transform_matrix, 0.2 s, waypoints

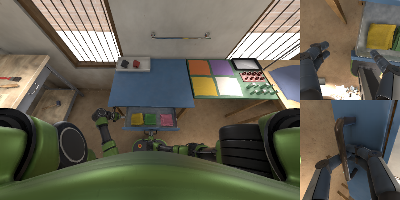R 266 -9 672, 82 -1 -57, 57 -1 82, 0, tips 0 -4 142, 12 -1 142, -12 -1 142. L 354 281 843, 21 6 -98, 3 -100 -6, 93, tips 0 56 146, 12 -54 146, -12 -54 147. Base. Head 0 63. Camera 93 1 1705, 45 0 -89, 0 -100 0
right matrix: 0.012 0.570 0.822 0.266 1.000 -0.007 -0.009 -0.009 0.001 0.822 -0.570 0.672; gripper: 0.000; thumb: 0.000 -0.004 0.142; index: 0.012 -0.001 0.142; middle: -0.012 -0.001 0.142
left matrix: 0.978 0.033 0.206 0.354 0.021 -0.998 0.062 0.281 0.208 -0.056 -0.977 0.843; gripper: 0.093; thumb: 0.000 0.056 0.146; index: 0.012 -0.054 0.146; middle: -0.012 -0.054 0.147
base: 0.000 0.000 0.000
head: 0.001 1.101

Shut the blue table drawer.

right matrix: 0.011 0.574 0.818 0.299 1.000 -0.008 -0.008 -0.009 0.002 0.818 -0.575 0.674; thumb: 0.000 0.018 0.128; index: 0.012 -0.013 0.135; middle: -0.012 -0.013 0.135
left matrix: 0.978 0.033 0.205 0.354 0.021 -0.998 0.062 0.281 0.207 -0.056 -0.977 0.843; thumb: 0.000 0.057 0.146; index: 0.012 -0.054 0.147
head: 0.003 1.100
